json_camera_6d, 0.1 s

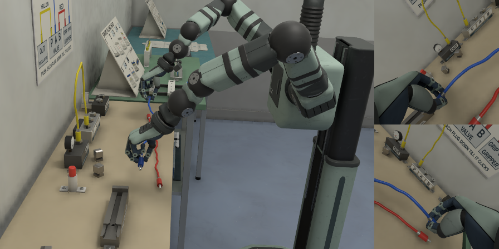R -136 -99 1570, -6 96 28, -100 -4 -6, 8, tips 12 28 104, 20 47 105, 6 50 106, -8 36 47. L -123 88 1158, -7 86 50, 100 5 6, 8, tips 12 -28 104, 21 -46 106, 5 -50 105, -8 -35 48. Base. Camera 621, 7 -92 -39
{"right": {"position": [-0.136, -0.099, 1.570], "rotation": [0.043, 0.278, -0.960, -0.997, -0.043, -0.057], "gripper": 0.008, "thumb": [0.012, 0.028, 0.104], "index": [0.020, 0.047, 0.105], "middle": [0.006, 0.050, 0.106], "ring": [-0.008, 0.036, 0.047]}, "left": {"position": [-0.123, 0.088, 1.158], "rotation": [-0.025, -0.504, 0.864, 0.997, 0.052, 0.059], "gripper": 0.008, "thumb": [0.012, -0.028, 0.104], "index": [0.021, -0.046, 0.106], "middle": [0.005, -0.050, 0.105], "ring": [-0.008, -0.035, 0.048]}, "base": [0.000, 0.000, 0.000]}

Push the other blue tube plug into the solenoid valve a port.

{"right": {"position": [-0.139, -0.116, 1.575], "rotation": [0.055, 0.110, -0.992, -0.998, -0.034, -0.059], "gripper": 0.000, "thumb": [0.014, 0.047, 0.097], "index": [0.018, 0.038, 0.101], "middle": [0.005, 0.040, 0.100], "ring": [-0.008, 0.036, 0.047]}, "left": {"position": [-0.126, 0.063, 1.171], "rotation": [-0.012, -0.642, 0.766, 0.997, 0.053, 0.061], "gripper": 0.000, "thumb": [0.014, -0.047, 0.097], "index": [0.018, -0.036, 0.101], "middle": [0.004, -0.041, 0.101], "ring": [-0.008, -0.035, 0.047]}, "base": [0.000, 0.000, 0.000]}
